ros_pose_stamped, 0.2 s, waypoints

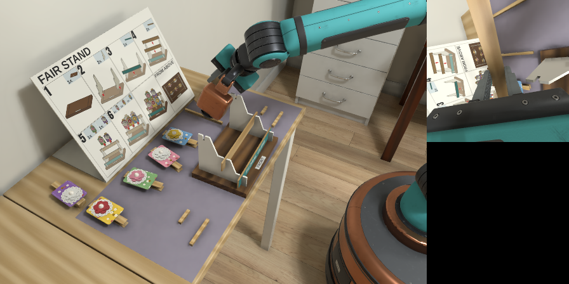R 649 410 148, 65 -2 -76, -75 -20 -63, 27. Base. Camera 99 1033 720, 48 -54 -69, -74 -67 0
pose: {position: {x: 0.6490, y: 0.4100, z: 0.1481}, orientation: {x: -0.724, y: 0.597, z: -0.273, w: 0.213}}
gripper: {position: 0.0267}
base: {forward: 0.0000, left: 0.0000, turn_left: 0.000}

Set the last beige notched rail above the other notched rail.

pose: {position: {x: 0.6133, y: 0.4437, z: 0.1774}, orientation: {x: -0.677, y: 0.532, z: -0.362, w: 0.356}}
gripper: {position: 0.0000}
base: {forward: 0.0000, left: -0.0002, turn_left: 0.000}
